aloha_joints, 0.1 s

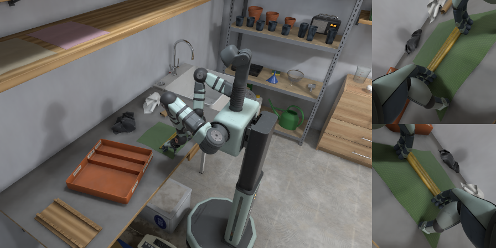R joints 113 -5 29 128 37 47 22, 398 -80 864, 1 3 -100, 99 11 1, 55, tips 13 6 105, 18 73 106, 3 74 105, -10 73 102. L joints 115 -7 26 127 31 46 19, 399 82 863, -1 -2 -100, -99 14 0, 55, tips 12 -5 105, 18 -73 105, 3 -74 105, -10 -74 102. Torso joints 787. Base. Camera -281 1060 2039, 40 -67 -62, -85 -53 3
[2.010, -0.119, 0.451, 2.222, 0.540, 0.799, 0.326, 0.69, 0.012, -0.005, 0.105, 0.018, -0.073, 0.105, 0.003, -0.074, 0.105, -0.010, -0.074, 0.102, 1.976, -0.087, 0.509, 2.226, 0.651, 0.825, 0.383, 0.68, 0.013, 0.006, 0.105, 0.018, 0.073, 0.106, 0.003, 0.074, 0.105, -0.010, 0.073, 0.102, 0.787, 0.000, 0.000, 0.000]

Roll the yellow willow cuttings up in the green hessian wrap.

[2.008, -0.122, 0.453, 2.224, 0.545, 0.801, 0.333, 0.69, 0.012, -0.005, 0.105, 0.018, -0.073, 0.105, 0.003, -0.074, 0.105, -0.010, -0.074, 0.102, 1.975, -0.088, 0.509, 2.225, 0.652, 0.825, 0.384, 0.68, 0.013, 0.006, 0.105, 0.017, 0.073, 0.106, 0.003, 0.073, 0.105, -0.010, 0.073, 0.102, 0.787, 0.000, 0.000, 0.000]
